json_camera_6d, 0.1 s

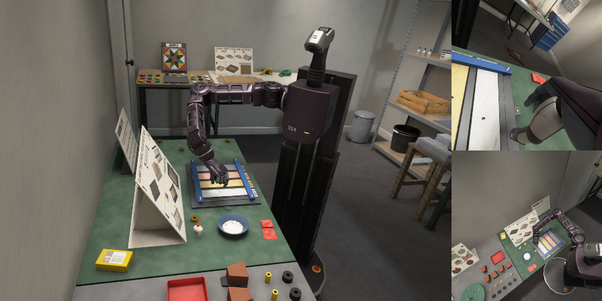R -27 133 1201, -5 88 48, 89 25 -38, 26, tips 12 12 105, 13 65 105, 5 37 62, -8 34 55, -18 33 50. Base. Camera 765, 7 -88 -46
{"arm": {"position": [-0.027, 0.133, 1.201], "rotation": [0.453, -0.405, 0.794, 0.890, 0.253, -0.378], "gripper": 0.026, "thumb": [0.012, 0.012, 0.105], "index": [0.013, 0.065, 0.105], "middle": [0.005, 0.037, 0.062], "ring": [-0.008, 0.034, 0.055], "little": [-0.018, 0.033, 0.050]}, "base": [0.000, 0.000, 0.000]}

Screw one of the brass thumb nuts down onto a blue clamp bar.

{"arm": {"position": [-0.056, 0.156, 1.166], "rotation": [0.593, -0.343, 0.729, 0.803, 0.322, -0.502], "gripper": 0.029, "thumb": [0.012, 0.010, 0.105], "index": [0.013, 0.068, 0.105], "middle": [0.005, 0.037, 0.062], "ring": [-0.008, 0.034, 0.056], "little": [-0.018, 0.033, 0.051]}, "base": [0.000, 0.000, 0.000]}
